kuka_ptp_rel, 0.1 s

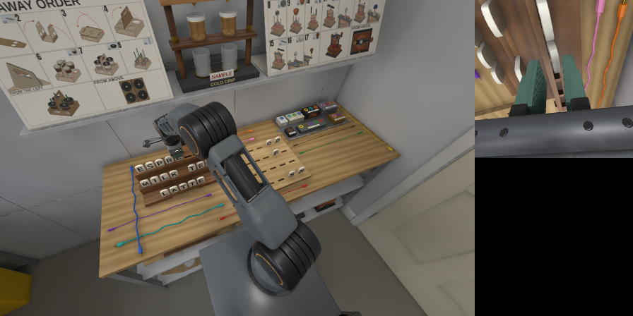R joints -19 49 79 -4 42 -69, 610 177 162, 17 1 -98, 98 2 17, 21. Torso joints 543. Base. Camera 10 138 804, 57 -24 -79, -38 -92 0

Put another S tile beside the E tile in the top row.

PTP_REL {A1 1.02, A2 -2.35, A3 3.30, A4 0.52, A5 -0.48, A6 -1.37}
